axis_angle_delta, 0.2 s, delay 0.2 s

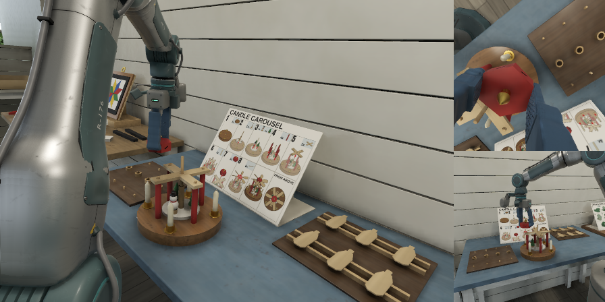R 512 265 210, 1 1 -100, 92 39 1, 59. Base. Camera -73 -248 442, 84 44 -31, 48 -87 7

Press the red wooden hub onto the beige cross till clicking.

position: -0.7 -7.9 2.3; rotation: -0.09 -0.04 1.00 6.8; gripper: 4.0
base: 0.0 0.0 0.0
